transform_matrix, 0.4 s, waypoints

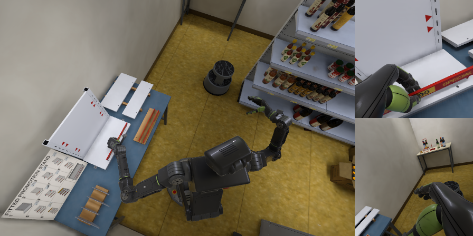R 390 -318 492, 36 79 -50, 92 -38 7, 96, tips 15 -12 123, 21 106 124, 4 106 125, -13 107 122, -28 104 102. L 379 619 103, 33 -11 -94, -49 -87 -7, 1, tips 15 -39 124, 24 -55 125, 5 -55 125, -10 -43 56, -22 -42 51. Base. Camera -26 292 1394, 38 -13 -91, -15 -99 8
right matrix: 0.138 0.921 0.364 0.390 0.486 -0.383 0.786 -0.318 0.863 0.069 -0.500 0.492; gripper: 0.096; thumb: 0.015 -0.012 0.123; index: 0.021 0.106 0.124; middle: 0.004 0.106 0.125; ring: -0.013 0.107 0.122; little: -0.028 0.104 0.102
left matrix: 0.809 -0.486 0.330 0.379 -0.480 -0.871 -0.106 0.619 0.339 -0.073 -0.938 0.103; gripper: 0.001; thumb: 0.015 -0.039 0.124; index: 0.024 -0.055 0.125; middle: 0.005 -0.055 0.125; ring: -0.010 -0.043 0.056; little: -0.022 -0.042 0.051
base: 0.000 0.000 0.000

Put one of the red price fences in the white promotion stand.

right matrix: 0.138 0.921 0.364 0.390 0.486 -0.383 0.786 -0.318 0.863 0.068 -0.500 0.491
left matrix: 0.812 -0.479 0.333 0.366 -0.475 -0.874 -0.098 0.637 0.338 -0.079 -0.938 0.086; gripper: 0.000; thumb: 0.017 -0.059 0.116; index: 0.022 -0.045 0.121; middle: 0.005 -0.046 0.120
